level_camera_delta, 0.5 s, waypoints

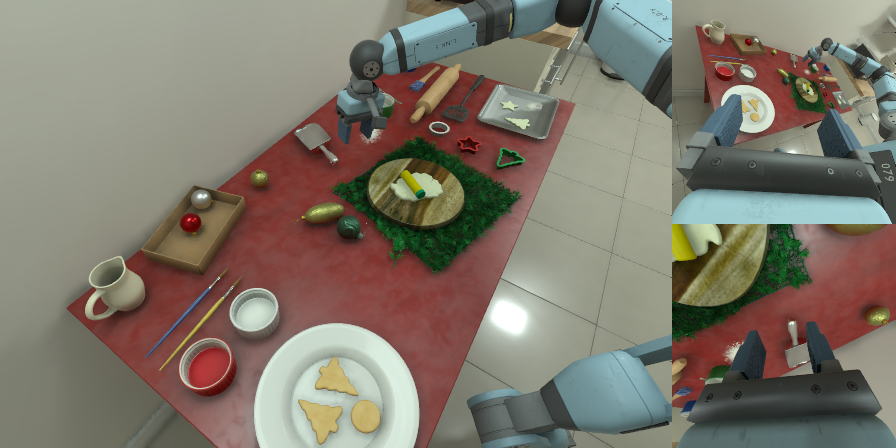R 47 506 708, -11 99 -1, -87 -10 -49, 52. L 87 234 -103, -34 27 90, 82 -38 42, 94. Camera 657, 0 77 64, 100 0 0

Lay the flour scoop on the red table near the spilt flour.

done
